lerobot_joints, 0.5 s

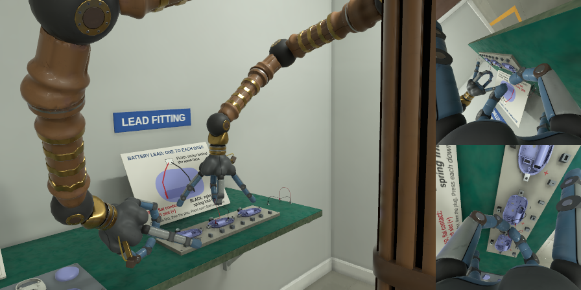R joints 8 80 -128 91 72 -51 -56, 570 71 937, 5 4 -100, -87 50 -2, 1, tips 0 -10 163, 136 0 166, 0 11 163, -130 0 170. L joints 85 76 -144 89 -15 42 47, 453 395 948, 24 -80 -55, -16 52 -84, 12, tips 0 16 163, 146 -1 158, 0 -16 163, -146 0 158. Torso joints 600. Base. Camera -320 846 1302, 74 -66 -13, -67 -74 -4
{"right_j1.pos": 8.2, "right_j2.pos": 80.1, "right_j3.pos": -127.6, "right_j4.pos": 91.4, "right_j5.pos": 72.4, "right_j6.pos": -50.8, "right_j7.pos": -56.4, "right_grip.pos": 0, "right_thumb_x.pos": 0.0, "right_thumb_y.pos": -9.8, "right_thumb_z.pos": 163.2, "right_index_x.pos": 135.9, "right_index_y.pos": 0.1, "right_index_z.pos": 166.2, "right_middle_x.pos": 0.1, "right_middle_y.pos": 10.7, "right_middle_z.pos": 163.3, "right_ring_x.pos": -129.9, "right_ring_y.pos": -0.2, "right_ring_z.pos": 169.7, "left_j1.pos": 85.4, "left_j2.pos": 76.5, "left_j3.pos": -143.6, "left_j4.pos": 88.6, "left_j5.pos": -15.4, "left_j6.pos": 42.0, "left_j7.pos": 47.2, "left_grip.pos": 6, "left_thumb_x.pos": 0.0, "left_thumb_y.pos": 15.9, "left_thumb_z.pos": 163.1, "left_index_x.pos": 145.7, "left_index_y.pos": -0.6, "left_index_z.pos": 157.8, "left_middle_x.pos": 0.2, "left_middle_y.pos": -16.2, "left_middle_z.pos": 162.7, "left_ring_x.pos": -146.0, "left_ring_y.pos": 0.0, "left_ring_z.pos": 157.6, "t1.pos": 599.6, "forward.pos": 0.0, "left.pos": 0.0, "turn_left.pos": 0.0}

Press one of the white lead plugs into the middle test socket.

{"right_j1.pos": 5.1, "right_j2.pos": 76.3, "right_j3.pos": -128.2, "right_j4.pos": 78.5, "right_j5.pos": 82.1, "right_j6.pos": -48.5, "right_j7.pos": -98.9, "right_grip.pos": 0, "right_thumb_x.pos": 0.0, "right_thumb_y.pos": -6.6, "right_thumb_z.pos": 160.7, "right_index_x.pos": 136.7, "right_index_y.pos": 0.1, "right_index_z.pos": 165.8, "right_middle_x.pos": 0.1, "right_middle_y.pos": 5.9, "right_middle_z.pos": 160.2, "right_ring_x.pos": -129.6, "right_ring_y.pos": -0.2, "right_ring_z.pos": 169.9, "left_j1.pos": 85.4, "left_j2.pos": 76.5, "left_j3.pos": -143.6, "left_j4.pos": 88.7, "left_j5.pos": -15.4, "left_j6.pos": 41.9, "left_j7.pos": 47.2, "left_grip.pos": 6, "left_thumb_x.pos": 0.0, "left_thumb_y.pos": 15.8, "left_thumb_z.pos": 163.1, "left_index_x.pos": 145.5, "left_index_y.pos": -0.5, "left_index_z.pos": 157.6, "left_middle_x.pos": 0.2, "left_middle_y.pos": -16.1, "left_middle_z.pos": 162.8, "left_ring_x.pos": -146.1, "left_ring_y.pos": 0.0, "left_ring_z.pos": 157.8, "t1.pos": 599.2, "forward.pos": 0.1, "left.pos": 0.0, "turn_left.pos": 0.0}
